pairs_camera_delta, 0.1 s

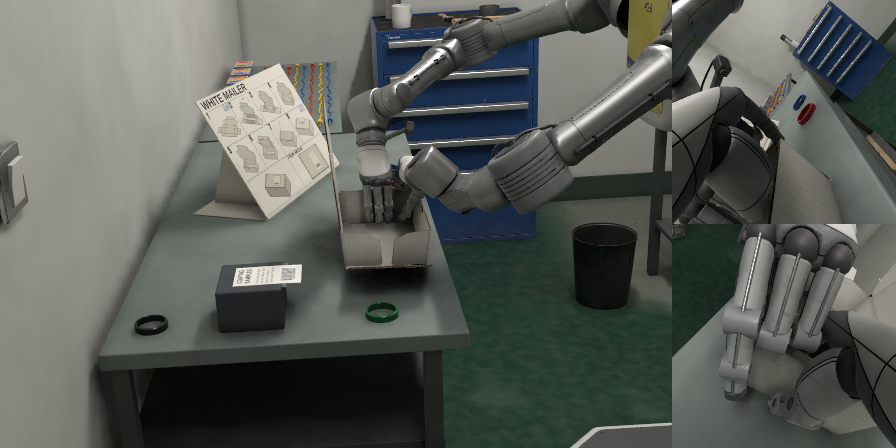R 101 -19 1958, 6 93 35, -1 35 -94, 6, tips 17 40 134, 25 63 135, 7 63 135, -12 66 131. L 148 -50 1948, -25 63 74, -5 75 -66, 48, tips 11 -7 134, 16 -93 135, 7 -50 76, -11 -44 71. Base. Camera 1580, -6 -93 -35

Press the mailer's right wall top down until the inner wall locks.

R: position x=-3 y=+0 z=+0 rotation rx=+0.0 ry=+0.1 rz=-0.1 grip=-6 thumb thumb_x=-3 thumb_y=+5 thumb_z=-2 index index_x=+0 index_y=-1 index_z=-1 middle middle_x=+0 middle_y=-1 middle_z=+0 ring ring_x=+0 ring_y=+0 ring_z=+0 | L: position x=+2 y=+17 z=+7 rotation rx=+0.3 ry=-0.7 rz=-0.3 grip=-2 thumb thumb_x=+0 thumb_y=+0 thumb_z=+0 index index_x=+0 index_y=+0 index_z=+0 middle middle_x=+0 middle_y=+4 middle_z=+4 ring ring_x=+0 ring_y=+0 ring_z=+0 | base forward=+0 left=+0 turn_left=+0.0
